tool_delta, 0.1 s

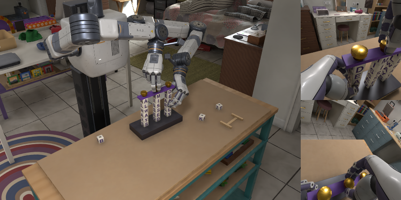R 21 551 974, 1 100 0, -17 0 -99, 18, tips 10 28 124, 24 60 125, 7 64 125, -10 43 56, -22 42 51. L 74 657 1016, -56 77 -32, -50 0 87, 19, tips 15 -31 125, 25 -65 126, 6 -64 125, -10 -43 56, -22 -42 51. Base. Camera 1564, -1 53 85, 100 1 0

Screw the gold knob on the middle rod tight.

R500500499500500514485t518530488i497486494m498485493r500500500l500500500 L500501500500500500485t503479493i497512496m499512495r500500500l500500500 B500500500
